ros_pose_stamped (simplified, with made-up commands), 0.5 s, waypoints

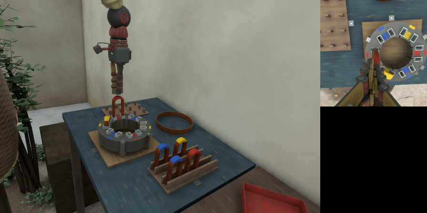R 555 27 210, 0 0 -100, 0 -100 0, 0. Base. Camera 245 -685 509, 55 72 -42, 82 -56 10
pose: {position: {x: 0.5548, y: 0.0267, z: 0.2100}, orientation: {x: 1.000, y: -0.001, z: -0.001, w: 0.001}}
gripper: {position: 0.0000}
base: {forward: 0.0000, left: 0.0000, turn_left: 0.000}

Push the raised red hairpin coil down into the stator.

pose: {position: {x: 0.5540, y: 0.0255, z: 0.1821}, orientation: {x: 1.000, y: -0.001, z: -0.001, w: 0.001}}
gripper: {position: 0.0002}
